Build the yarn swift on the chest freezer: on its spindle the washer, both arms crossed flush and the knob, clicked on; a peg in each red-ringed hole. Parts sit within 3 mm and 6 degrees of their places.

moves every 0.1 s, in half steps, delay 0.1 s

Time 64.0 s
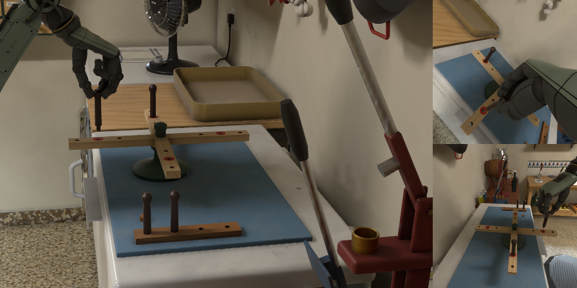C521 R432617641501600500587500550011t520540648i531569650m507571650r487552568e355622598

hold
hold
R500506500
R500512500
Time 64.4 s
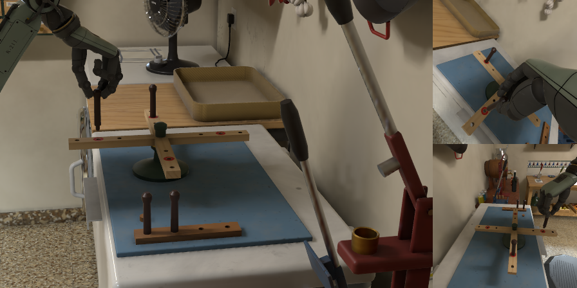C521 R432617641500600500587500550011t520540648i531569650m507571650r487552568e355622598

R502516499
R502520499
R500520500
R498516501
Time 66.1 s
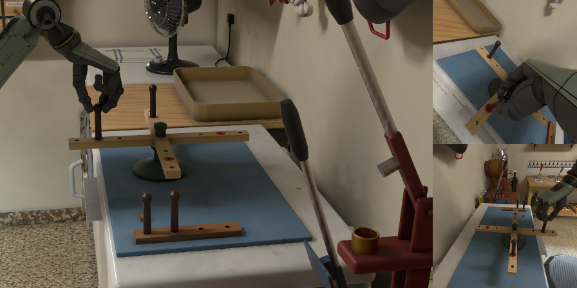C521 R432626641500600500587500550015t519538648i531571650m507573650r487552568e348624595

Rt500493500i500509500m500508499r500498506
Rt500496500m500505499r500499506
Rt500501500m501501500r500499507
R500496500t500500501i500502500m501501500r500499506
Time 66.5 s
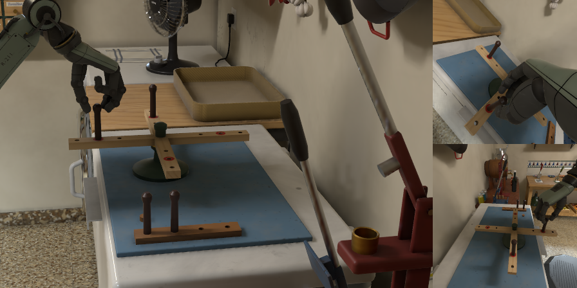C521 R432626641500600500587500550030t519531648i531579650m508580650r487550573e348624595

R500478500t500498500i500503500m500502500r500498505
R503458497m500502500
R511442485
R522436465
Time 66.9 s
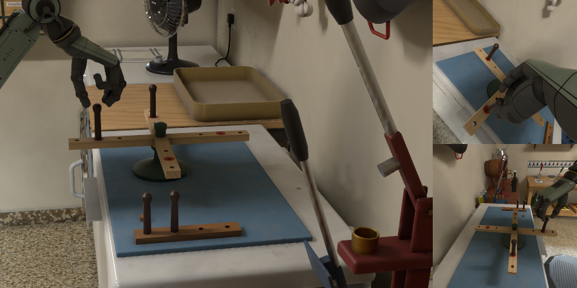C521 R433619640500600500587500550033t519530649i531582650m508582650r487548580e355622597

R540470438
R553510418
R557528407
R555530408
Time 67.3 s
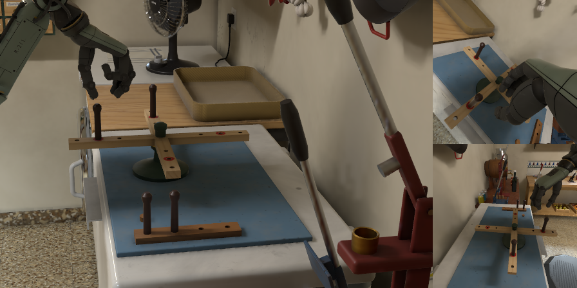C521 R442615626500600500587500550034t519529648i531583650m508582650r487548580e362621594

R556532410
R557532412
R557532412
R556530410
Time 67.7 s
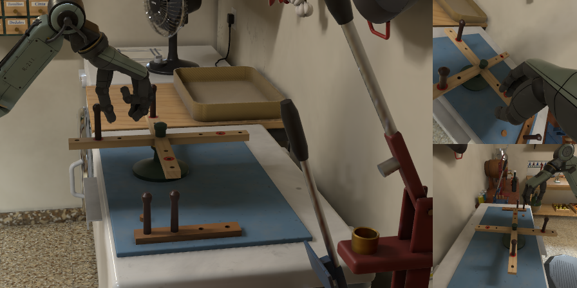C521 R455622606499600501586500550034t519529648i531583650m508582650r487548580e367620588

R556530410
R556530410
R557532412
R556532410
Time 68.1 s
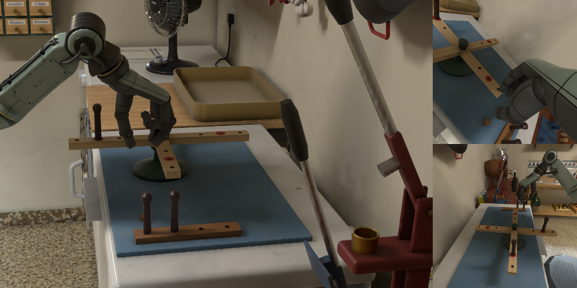C521 R466628588499600501586500550034t519529648i531583650m508582650r487548580e372618583

R555530413
R554528415
R541522436
R528514458
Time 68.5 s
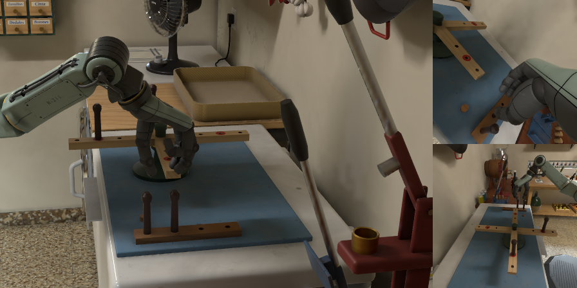C521 R480636566499600501587500550034t519529648i531583650m508582650r487548580e383612573

R514506481
hold
hold
hold
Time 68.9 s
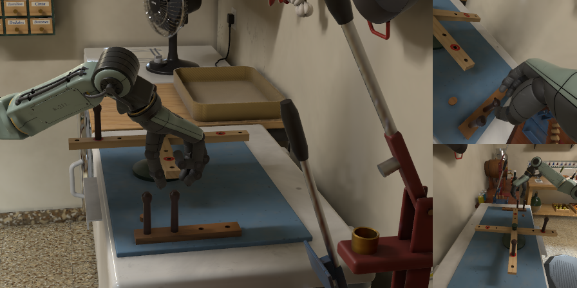C521 R482637562500600500587500550034t519529648i531583650m508582650r487548580e384611572

hold
R500510500t500504500i500497500m500496500
R501520502498502501500t500502500i500499500m500499500
R499526503t501506499i499497499m500497499r500501499
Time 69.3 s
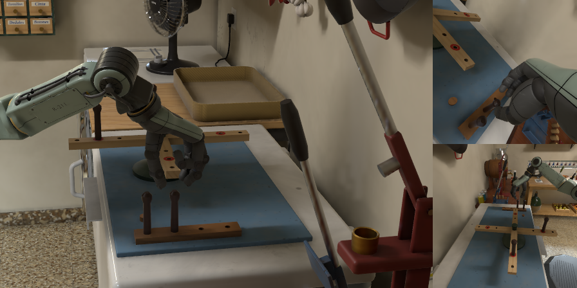C521 R482638563500600500587500550033t519530648i531582650m508582650r487548580e384612572

R498528501t500502500i500498500m500498500r500501500
R500524500i500499500
R502518499t500505499i500498500m500497499r500500498
R500512500t500501500i500499500m500498500r500499500
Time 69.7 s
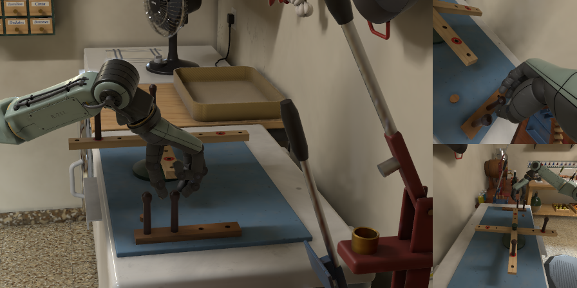C521 R482644563500600499587501549026t520534648i531579650m508578650r487549579e382613573

Rt500503500i500496500m500496500
hold
R500500500t500503500i500496500m500496500
Ri500496500m500496500
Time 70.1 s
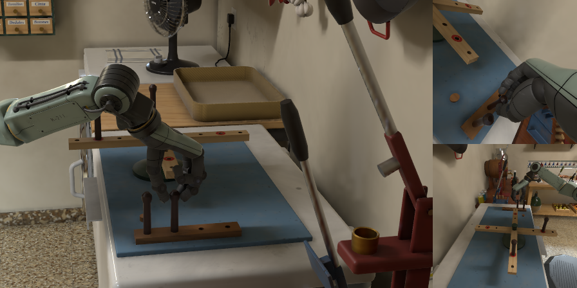C521 R482645563500600499587501549019t520537648i531576650m508575650r487548579e382613573

Rt500503500i500496500m500495500
Rt500498500i500496500m500501500
Ri500496500
Ri500496500
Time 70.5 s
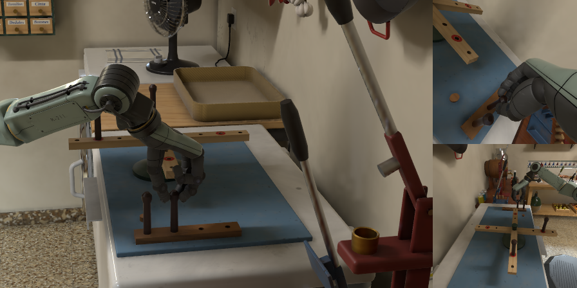C521 R482645563500600499587501549016t520537648i531571650m508573650r487548579e382613573

R500500500i500495500
R500496500i500495500
R500484500i500495500
R500472500t500502500i500499500m500499500
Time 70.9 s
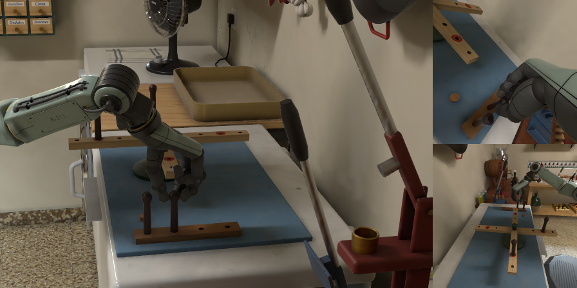C521 R482645563500600499587501549015t520536648i531565650m508574650r487548579e382613573

R500468500t500507499i499498499m500496499r500501499
R500470500t500502500i500498500m500497500r500500501
R500480500t500503500m500495500r500500501
Rt500502501
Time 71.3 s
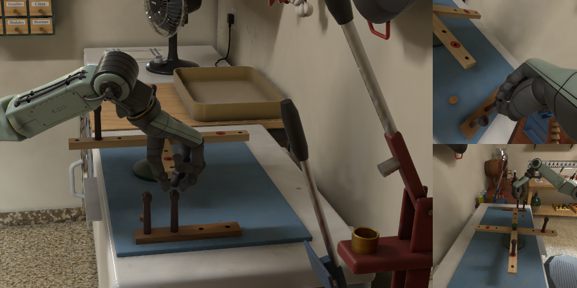C521 R482638563500600499587500549008t520540648i531563650m508571650r487548579e384612573

Rt500503501m500495500
Rt500504500m500495500
Rt500506500m500495500
Rt500506500m500496500
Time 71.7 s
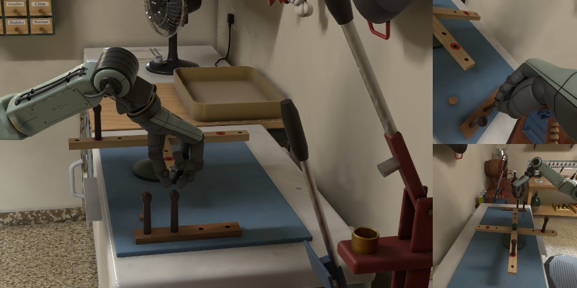C521 R482638563500600499587501549001t520543649i531562650m508565650r487548580e384612572

Rt500505500
Rt500502499i500499499
Rt500507498i499496499m500496499r500500498
Rt501511496i498494498m499494497r500500496
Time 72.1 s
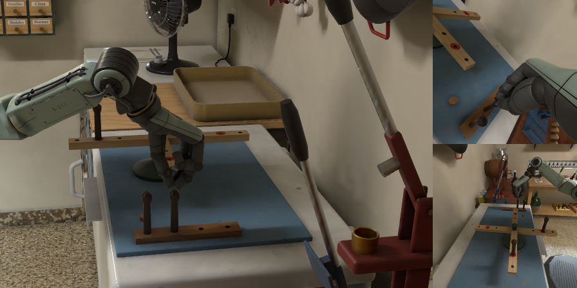C521 R482638563500600499587501549000t520548648i531561650m508561650r487548579e384612572

Rt501512496
Rt501506497i499499499m500500498r500500499
Rt500494500i502513502m500510500r500500502
Rt500484501i502517501m500519502r500500503
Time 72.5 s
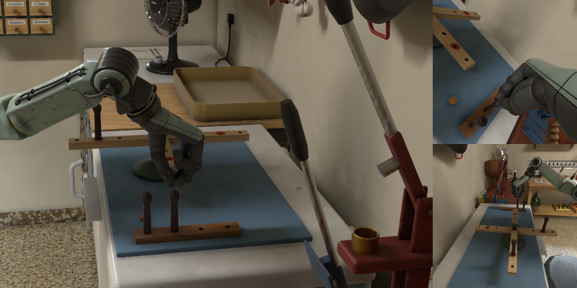C521 R482638563500600499587501549000t520550647i531564650m508563649r487548577e384612572

Rt500482501i500516500m500515501r500500503
Ri499509499m500511500
hold
Ri500502500
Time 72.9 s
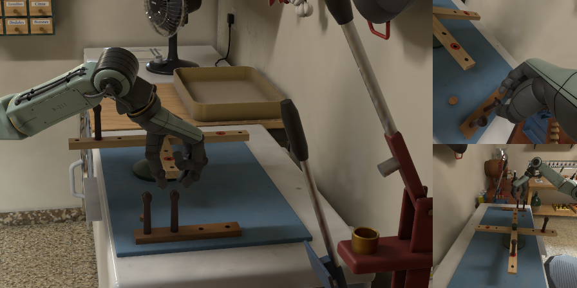C521 R482638563500600499587501549029t520532648i531580650m508580650r487548580e384612572

Ri500501500m500500501
R500498500t500497500i500502500m500502500
R499496498502498499500i500502500
R499496498
hold
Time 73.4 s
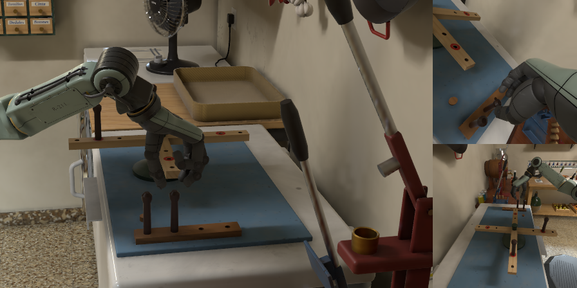C521 R482637563500600500587500550033t520530648i531582650m508582650r487548580e384612572

hold
R500508500t500502500i500497500m500498500
R500518500498502501500t500504500i500496500m500496500
R500526500m500496500
